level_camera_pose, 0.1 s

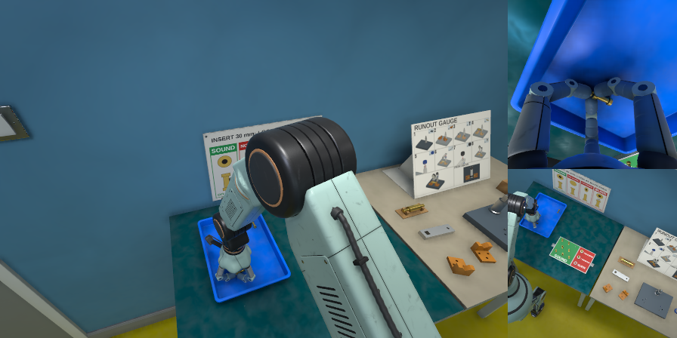R -53 728 388, 0 100 -1, 88 0 48, 8, tips 0 -11 131, 12 5 132, -11 5 132. Base. Camera 732, 0 63 78, 100 0 0
R487682347500600499588500548008t500500500i500500500m500500500 B500500500

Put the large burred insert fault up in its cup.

R487681347500600499588500548000t500501499i495499498m506499497
